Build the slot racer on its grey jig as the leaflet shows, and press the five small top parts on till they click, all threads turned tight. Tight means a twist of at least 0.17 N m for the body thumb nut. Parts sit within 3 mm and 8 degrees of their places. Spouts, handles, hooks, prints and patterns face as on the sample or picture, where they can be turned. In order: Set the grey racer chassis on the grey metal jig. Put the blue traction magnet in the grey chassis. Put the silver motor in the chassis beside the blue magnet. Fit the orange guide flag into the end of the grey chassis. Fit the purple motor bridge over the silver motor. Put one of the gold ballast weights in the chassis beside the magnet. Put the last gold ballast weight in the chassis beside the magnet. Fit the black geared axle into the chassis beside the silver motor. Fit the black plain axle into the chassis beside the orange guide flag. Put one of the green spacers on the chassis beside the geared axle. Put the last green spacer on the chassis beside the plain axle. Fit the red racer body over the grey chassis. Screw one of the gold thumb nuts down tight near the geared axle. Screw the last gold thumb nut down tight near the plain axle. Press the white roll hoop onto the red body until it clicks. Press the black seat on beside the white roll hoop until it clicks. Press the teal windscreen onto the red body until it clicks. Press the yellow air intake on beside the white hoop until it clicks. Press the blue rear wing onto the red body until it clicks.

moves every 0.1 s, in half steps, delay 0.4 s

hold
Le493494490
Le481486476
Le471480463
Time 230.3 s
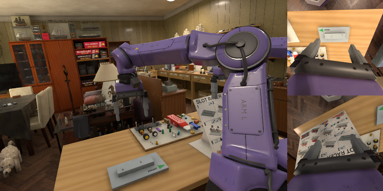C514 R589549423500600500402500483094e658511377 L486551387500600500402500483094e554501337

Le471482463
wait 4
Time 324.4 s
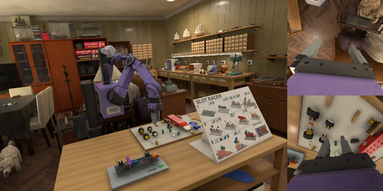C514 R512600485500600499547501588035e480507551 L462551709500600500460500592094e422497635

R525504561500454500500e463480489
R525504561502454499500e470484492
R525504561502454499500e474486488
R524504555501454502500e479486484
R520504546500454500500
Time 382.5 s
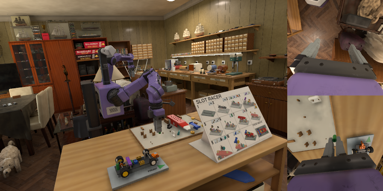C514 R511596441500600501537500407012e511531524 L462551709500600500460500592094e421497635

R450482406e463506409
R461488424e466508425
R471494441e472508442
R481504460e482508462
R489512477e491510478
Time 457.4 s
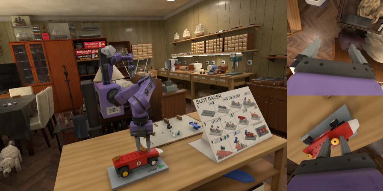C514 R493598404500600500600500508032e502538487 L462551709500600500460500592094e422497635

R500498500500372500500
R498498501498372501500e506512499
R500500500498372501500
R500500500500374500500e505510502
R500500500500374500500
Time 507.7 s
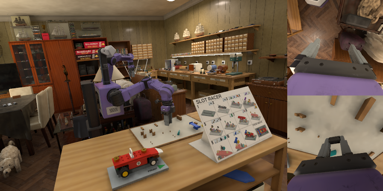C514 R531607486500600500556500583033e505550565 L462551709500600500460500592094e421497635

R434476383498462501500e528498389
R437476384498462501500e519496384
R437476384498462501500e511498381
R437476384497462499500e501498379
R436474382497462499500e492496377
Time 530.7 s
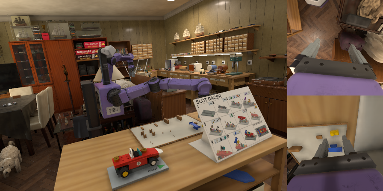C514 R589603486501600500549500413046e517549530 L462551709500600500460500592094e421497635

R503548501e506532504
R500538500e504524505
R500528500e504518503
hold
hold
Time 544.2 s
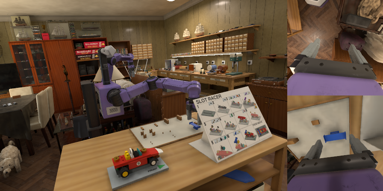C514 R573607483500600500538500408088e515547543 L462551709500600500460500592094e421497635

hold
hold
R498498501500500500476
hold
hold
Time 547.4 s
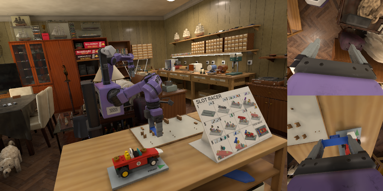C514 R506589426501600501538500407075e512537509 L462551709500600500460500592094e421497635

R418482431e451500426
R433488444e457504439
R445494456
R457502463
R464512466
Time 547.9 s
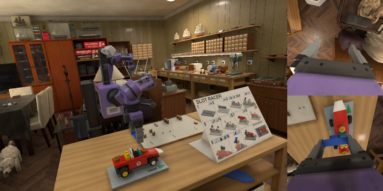C514 R484584408501600501538501407075e502536489 L462551709500600500460500592094e421497635

R469526473
R477536480
R485538487
R493534495
R497522499
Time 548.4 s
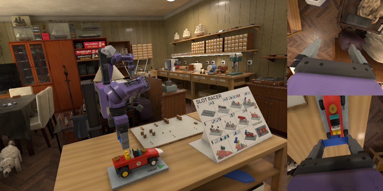C514 R471584397501600501538500407075e493537477 L462551709500600500460500592094e422497635

hold
hold
hold
R503506501502498499500
R503512501503498496500
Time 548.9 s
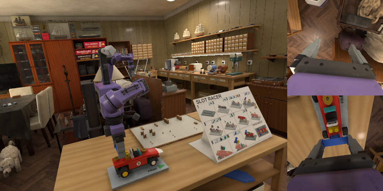C514 R468591394501600500538500407075e492540474 L462551709500600500460500592094e421497635

R502516499503498496500
R499514498
R500514500e503512496
R500516500
R501524502
R502528499
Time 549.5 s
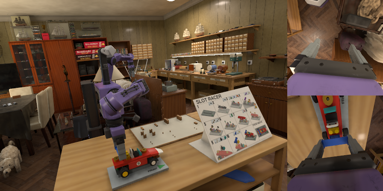C514 R468593394502600501538501408075e492540474 L462551709500600500460500592094e422497635

R502530499
R500536500
R502538499
R502536499
R502530499
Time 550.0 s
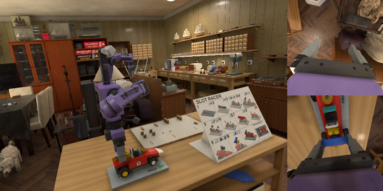C514 R468595394502600501539500408075e492542474 L462551709500600500460500592094e422497635

R500520500
R500512500
R500504500
R500502500
hold
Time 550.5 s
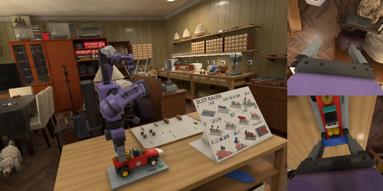C514 R468595394502600500538499408075e492542474 L462551710500600500460500592094e422497635

hold
hold
R501496502
R501492502
R501490502
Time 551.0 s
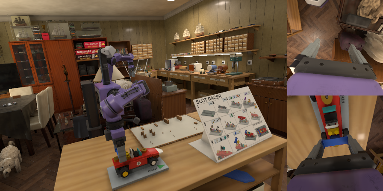C514 R468595394502600501539500408075e492542474 L462551709500600500460500592094e421498635

R501490502
hold
hold
hold
R501502502
R501506502
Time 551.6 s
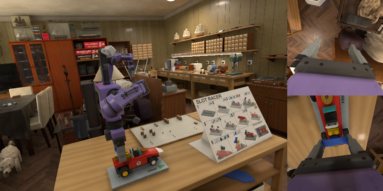C514 R468595394502600502539501408075e492541474 L462551708500600500460500592094e421498635

R501506502
R501502502501500497513
hold
hold
hold
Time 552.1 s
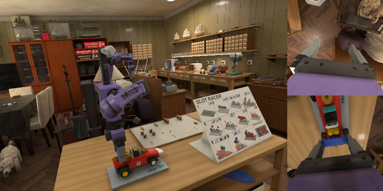C514 R468595394502600501539501408075e492542474 L462551708500600500460500592094e421498635

R498498501
R498486501
R500472500
R500450500e494488501
R500434500
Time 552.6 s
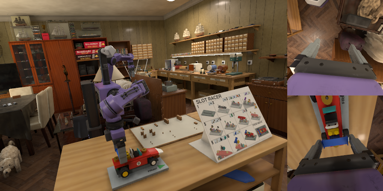C514 R468595394503600502539501408088e492541474 L462551709500600500460500592094e421497635

R500422500
R500422500
R498434501
R498452501
R498474501
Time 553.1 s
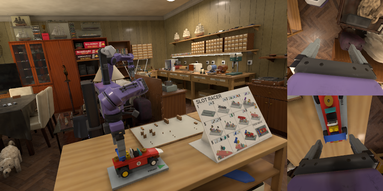C514 R468586394503600502539501408088e491539474 L462551709500600500460500592094e421497635

hold
hold
hold
hold
hold
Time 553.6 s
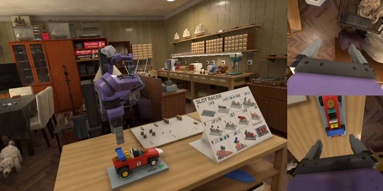C514 R468574394503600502539501408088e486533474 L462551709500600500460500592094e421497635

hold
hold
hold
hold
hold
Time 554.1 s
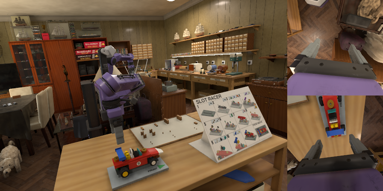C514 R468574394503600502539501408088e486533474 L462551709500600500460500592094e421497635

hold
hold
hold
hold
hold
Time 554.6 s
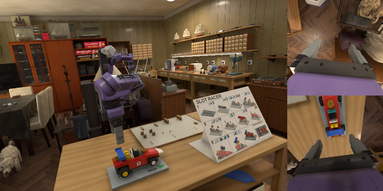C514 R468574394503600502539501408088e486533474 L462551709500600500460500592094e421497635

done
